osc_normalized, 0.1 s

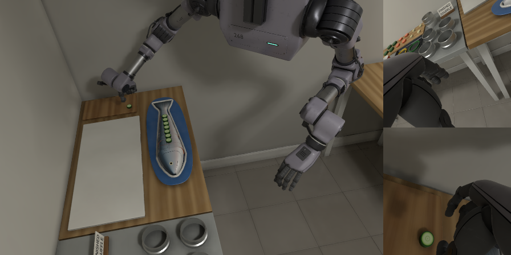R 134 -686 77, 0 1 -100, -94 -34 0, 23, tips 16 20 109, 23 73 110, 5 43 74, -11 40 66, -27 37 59. L 219 235 149, 0 0 -100, -90 43 0, 96, tips 15 12 123, 26 -105 124, 5 -106 125, -16 -106 122, -40 -102 103. Base. Camera 933 401 1027, -56 -47 -68, -59 81 -8

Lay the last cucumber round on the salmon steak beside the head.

[0.000, -0.004, -0.105, 0.000, 0.000, 0.000, 0.51, 0.000, 0.000, 0.000, 0.000, 0.000, 0.000, 0.000, 0.000, 0.000, 0.000, 0.000, 0.000, 0.000, 0.000, 0.000, 0.000, 0.000, 0.000, 0.000, 0.000, 0.000, -1.00, 0.000, 0.000, 0.000, 0.000, 0.000, 0.000, 0.000, 0.000, 0.000, 0.000, 0.000, 0.000, 0.000, 0.000, 0.000, 0.000, 0.000, 0.000]
